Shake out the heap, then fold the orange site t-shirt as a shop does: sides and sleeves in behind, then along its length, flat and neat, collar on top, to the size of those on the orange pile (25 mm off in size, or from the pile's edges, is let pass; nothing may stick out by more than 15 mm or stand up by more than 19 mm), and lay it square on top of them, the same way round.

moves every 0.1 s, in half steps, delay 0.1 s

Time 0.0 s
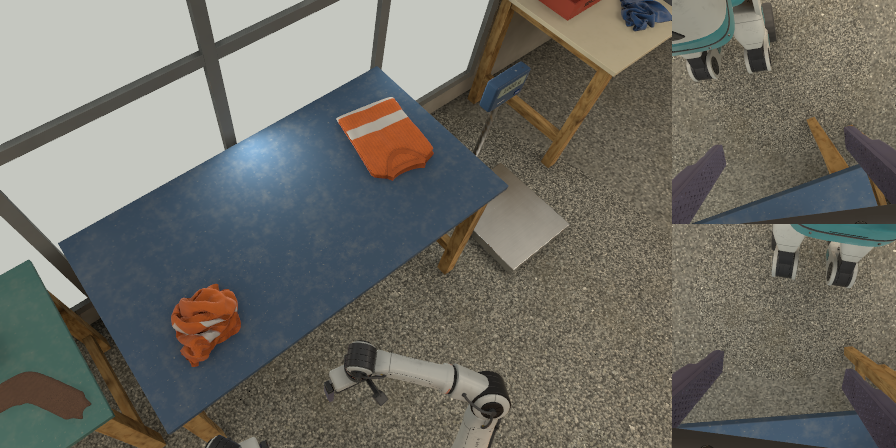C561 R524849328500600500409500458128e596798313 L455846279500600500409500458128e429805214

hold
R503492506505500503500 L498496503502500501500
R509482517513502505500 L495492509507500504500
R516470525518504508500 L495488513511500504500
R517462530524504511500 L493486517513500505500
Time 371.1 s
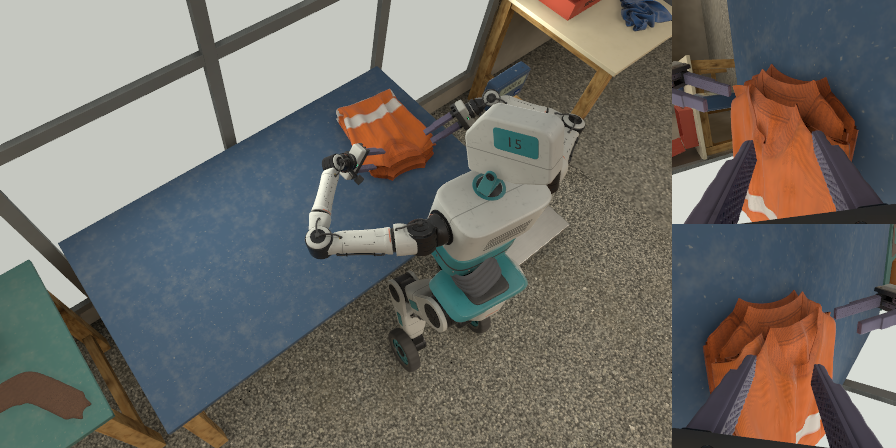C561 R602898576421556474445417490060e723863561 L553899549565556551460583460061e500862440

R500508500 L500508500
R500508500 L500508500
R500508500 L500508500
R500508500 L500508500
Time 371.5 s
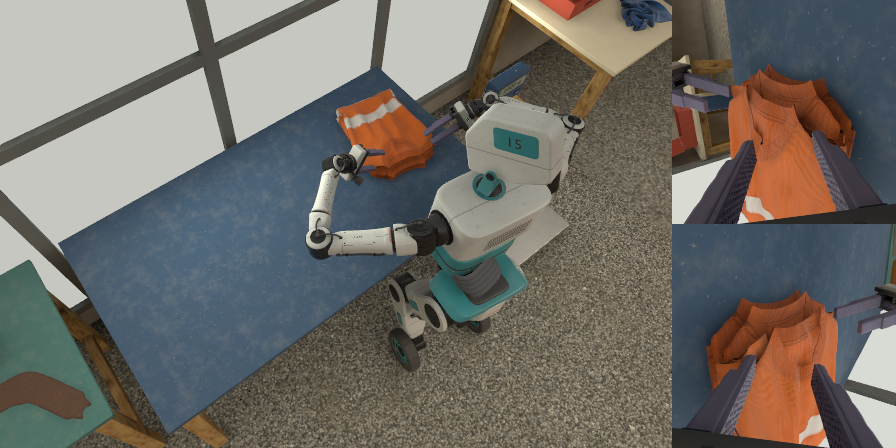C561 R602900576421556474445417490060e723864561 L553901549565556551460583460061e500863440

R500508500 L500508500
R500508500 L500508500
R500510500 L500508500
R500510500 L500508500
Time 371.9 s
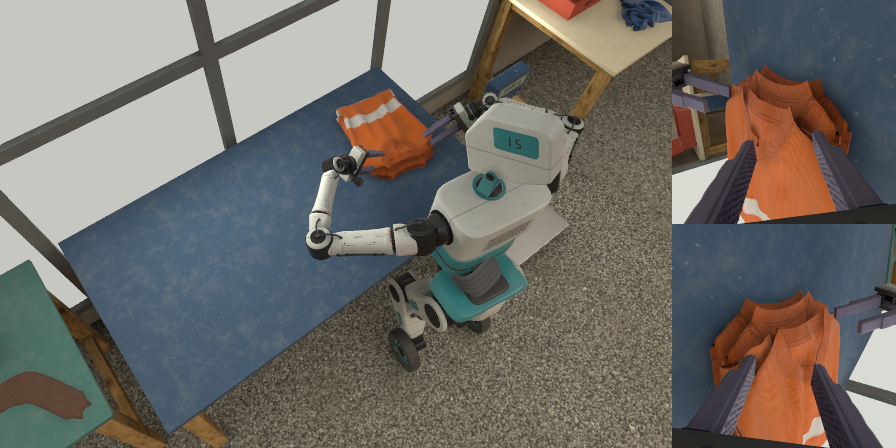C561 R602902576421556474445417490060e723865561 L554902549565556551460583460061e500863440

R500508500 L500506500
R500508500 L500506500
R500508500 L500508500
R502510501 L500510500
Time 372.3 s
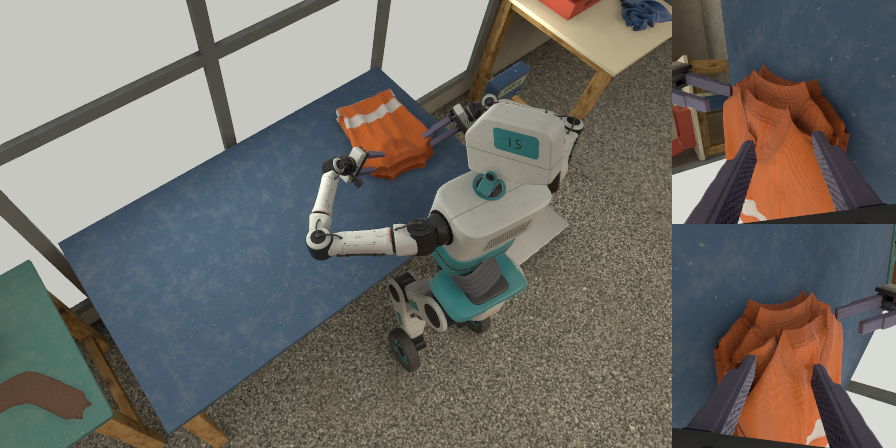C561 R602903576421556474445417490059e723865561 L554903549565556552461583460060e500864440

R500500500 L500500500
hold
hold
hold
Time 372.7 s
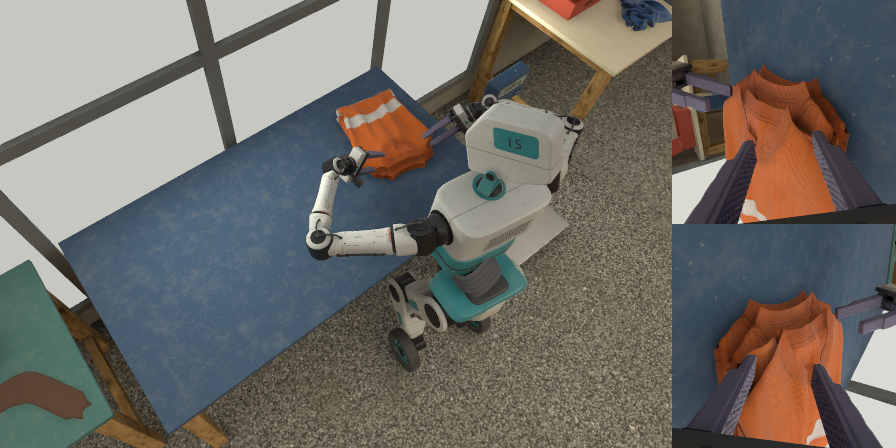C561 R602903576421556474445417490060e723865561 L554903549565556551460583460061e500864440

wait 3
R499502502
R496502500 L502502501
R493502496 L505502503
R491502495 L509502505
R490502494 L510500506
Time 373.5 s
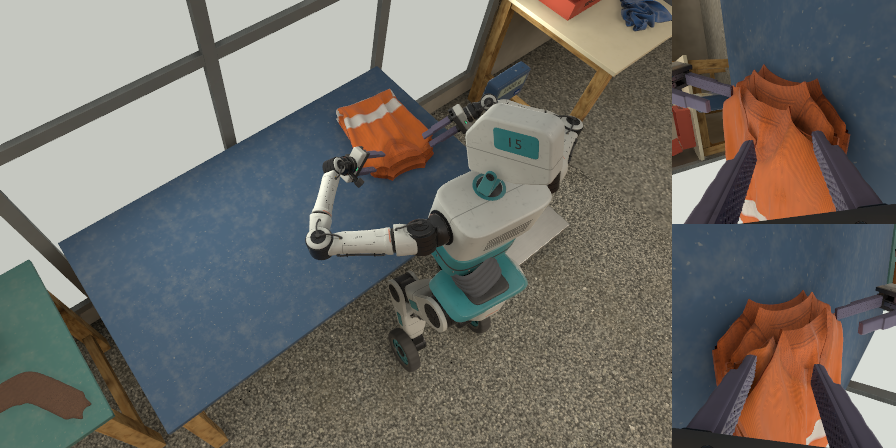C561 R601903575421556474445417490060e722865561 L554903550565556552460583460061e500864441

R490502494 L510500506
R488502493 L510502506
R488502493 L509502505
R490502494 L509502505
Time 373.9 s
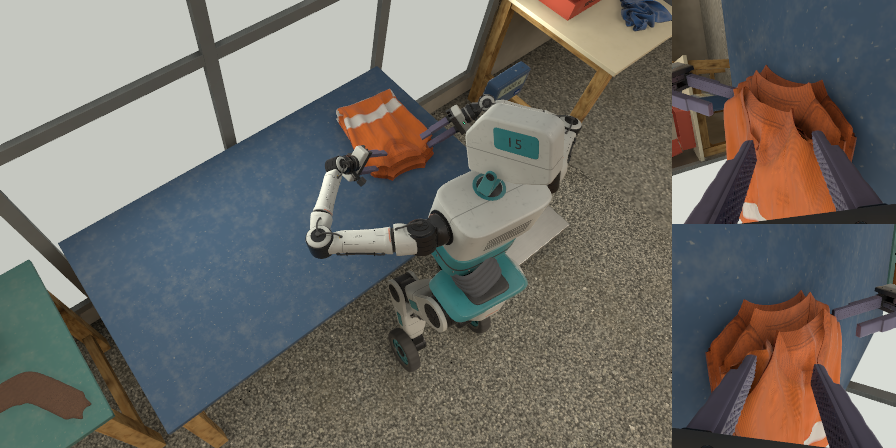C561 R599903574421556474445417490060e721866562 L556903551565556551460583460061e500864442

R490502494 L510502506
R489502491 L510500506
R489502491 L509500505
R488502493 L509502505
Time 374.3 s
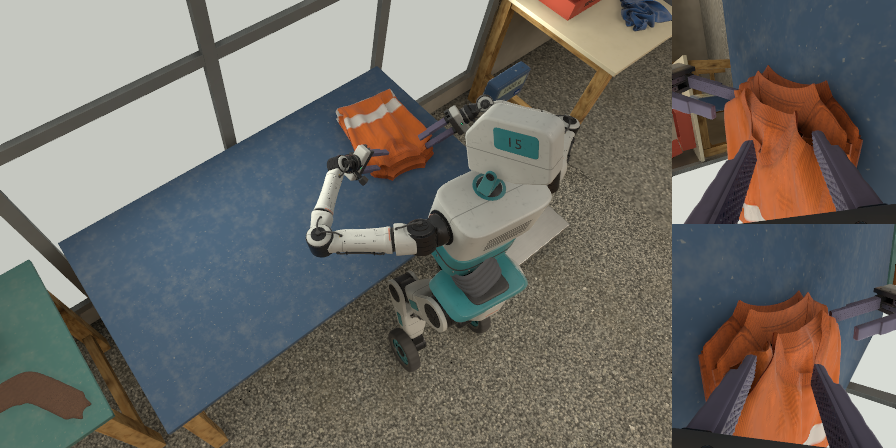C561 R597903573421556474445417489060e720866562 L558903552565556551460583460061e500864443

R488502493 L509502505
R490502494 L509502505
R491502492 L510502506
R491502492 L509502505
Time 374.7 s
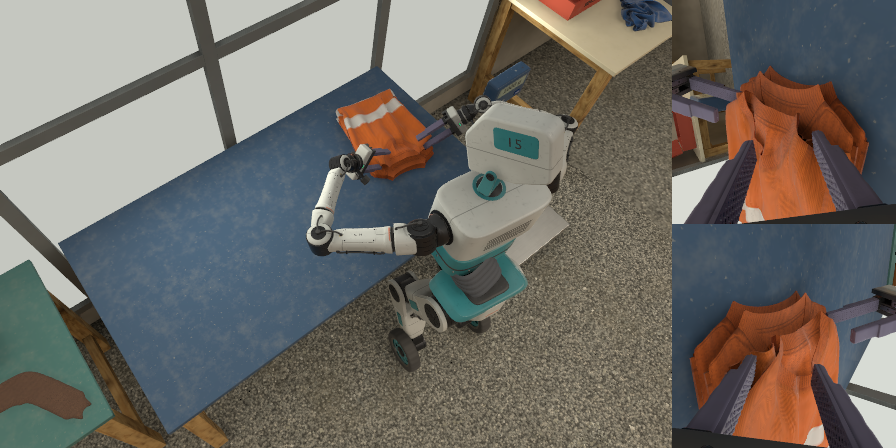C561 R595903572421556474445417489060e719866563 L560903553565556551460583460061e501865444

L505500503
hold
R497502496 L502502501
L502502501
hold
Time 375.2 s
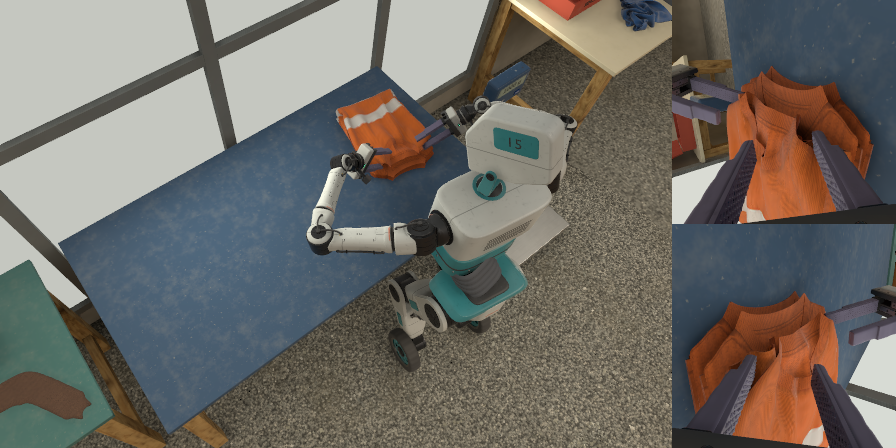C561 R594903572421556474445417489060e718866563 L560903553565556551460583460061e501865445

hold
R499500497 L502500501
R499498497 L500498500
R499496497 L500496500
R499494497 L500494500
R501492498 L499492497
R503492499 L499492497
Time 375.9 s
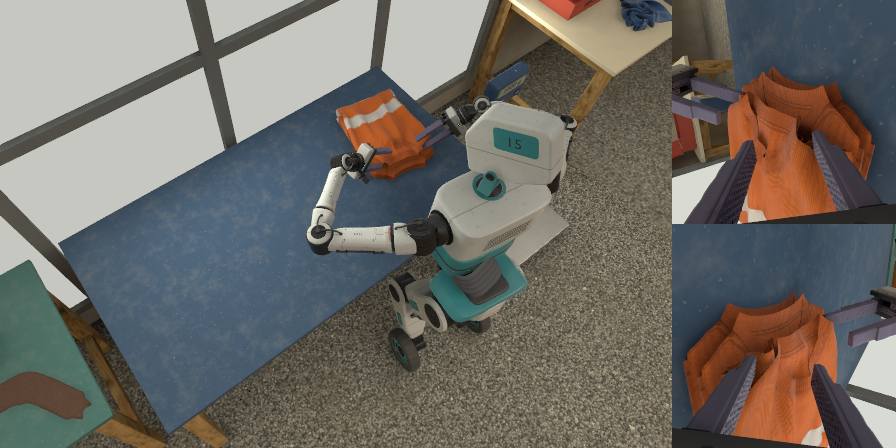C561 R594902571421556474445417490060e718866563 L561902553565556551460583460061e501864445

R504492497 L497492496
R507494495500500500503 L498494495498500499500
R512494491 L498494487
R518494489500500500504 L498494483500500500503
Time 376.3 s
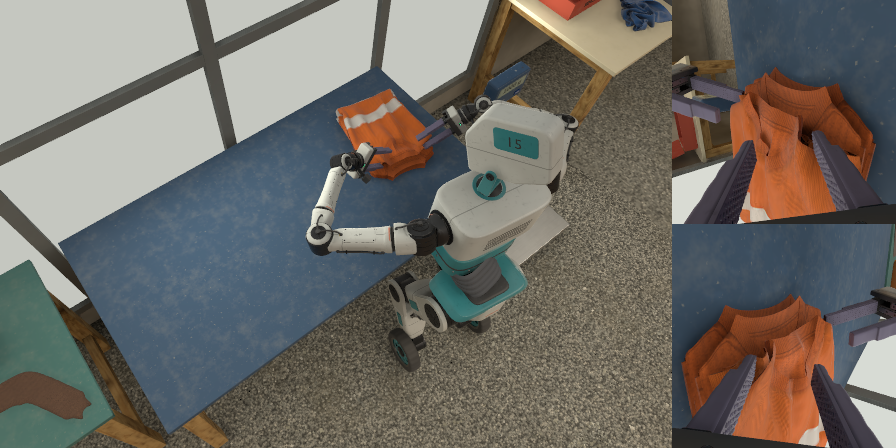C561 R596901570421556474445417490060e720865562 L560901552565556551461583460061e500864443

R520494488 L497494480
R522494489500500500503 L496494479501500498506
R521494496 L491496479
R521496503500500500503 L489496482500500500503
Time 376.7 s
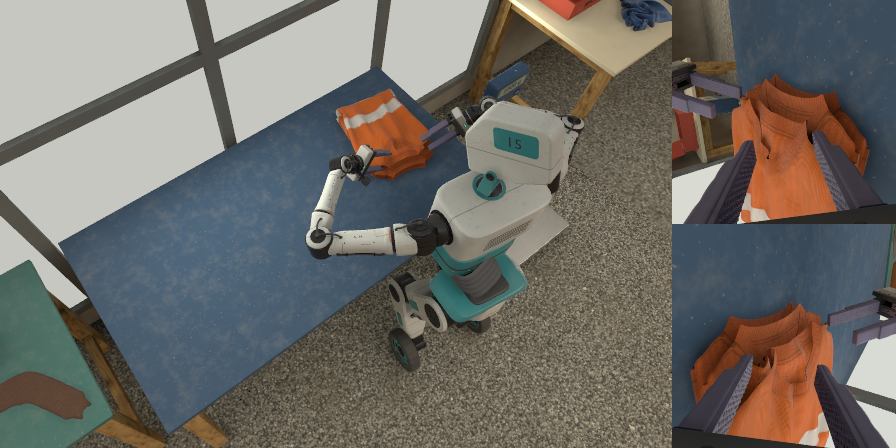C561 R600899568421556474445417490067e725864560 L559899547565555551461583460067e500862438

R521498507 L486496483
R523496508500498500503 L484496484500500500503
R522496510 L480496482
R524498511500500500503 L478498483
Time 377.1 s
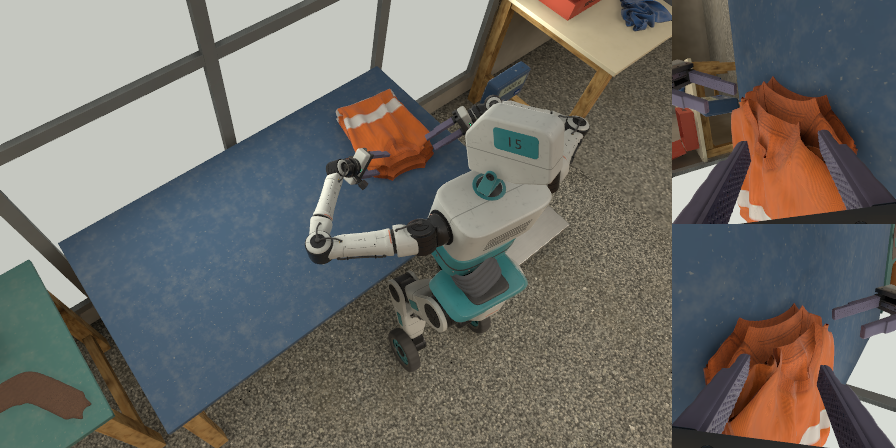C561 R605898570421556474445417489073e728863558 L556898543565555552461583460073e500861434

R525498512 L477498485
R525498512 L477498485500500500505
R525498512 L477498485
R524498511500500500504 L477498487
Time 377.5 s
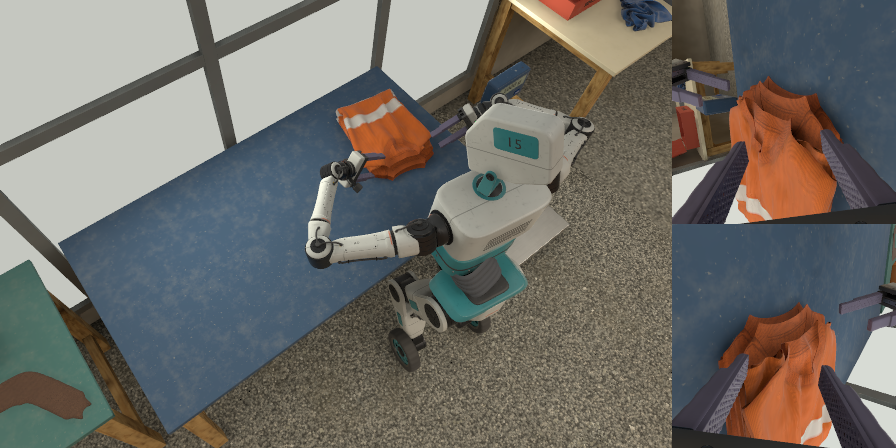C561 R611898572421556474445417489076e731862555 L551898540565556552461583460078e500860430

R521498512 L478498490
R519500511 L481500489
R513500505 L488500493
hold
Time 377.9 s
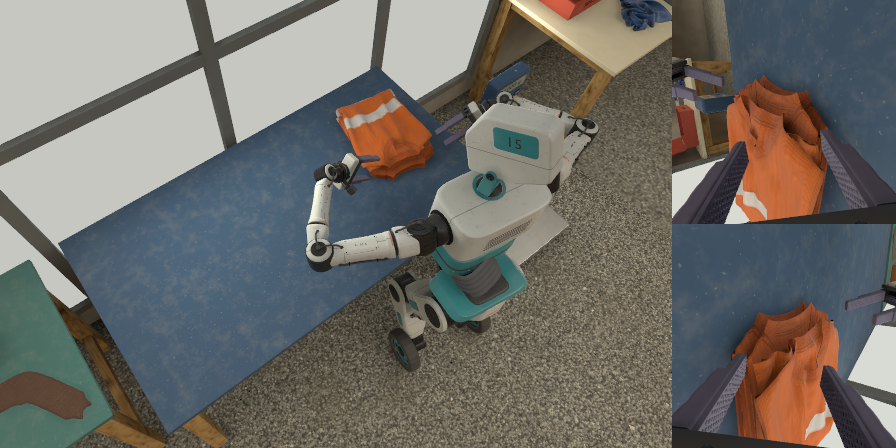C561 R615898574421556474445417489080e733861554 L546898537565555552461583460078e500859427

R500500500
hold
hold
R500502504500498500500 L496504503500502500500
R500506512499496502497 L491508504501504498497
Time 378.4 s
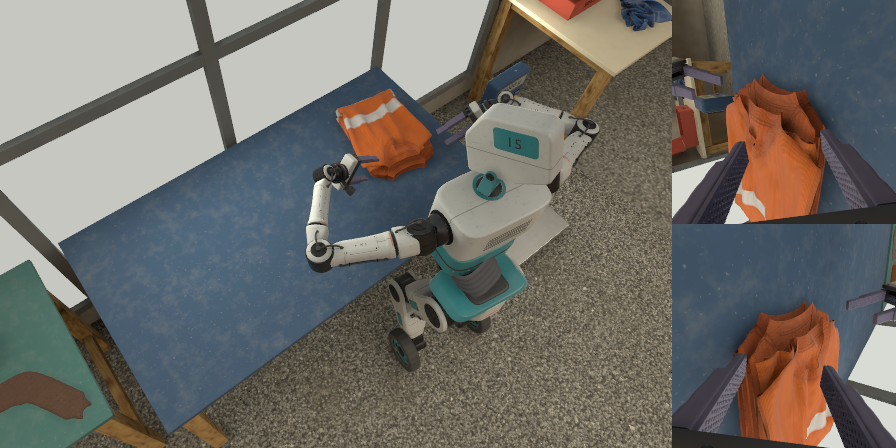C561 R615898575421556474445417489080e733861554 L546898537565556551461583460078e500860428

R499510518500494504500 L487512507503506499500
R496512519500494504500 L483512509504506497500
R495512520501494503497 L481512510504508497500
R494512522501494503494e481504514 L482514511504508497496
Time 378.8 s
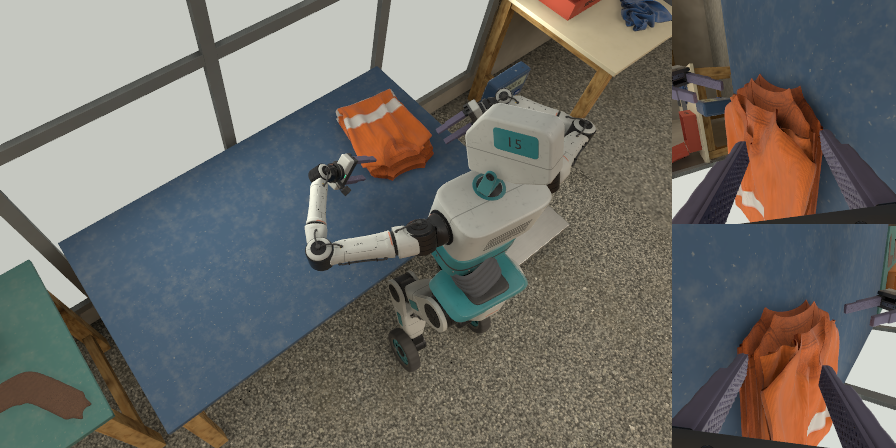C561 R615900578421554470448416487074e730864556 L543900539569553549461584463075e500862431

R493514521500492504500 L483514514504508500500e499506522
R490512522502492505500 L487514515505508498500
R490512522502492505500 L487514518504506497500
R489512524501494503497 L489514519501506498497
